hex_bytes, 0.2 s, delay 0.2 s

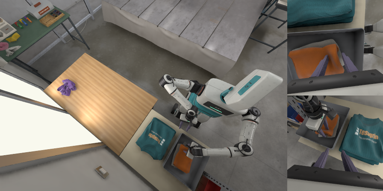R 336 1046 65, -4 90 -44, -93 12 34, 52. L 380 1178 -113, 0 100 0, 51 0 86, 56. Base. Camera 1241, -3 94 35, 100 3 0

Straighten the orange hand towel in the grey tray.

8008008008008008009738367FE85F8008008008F2800800800
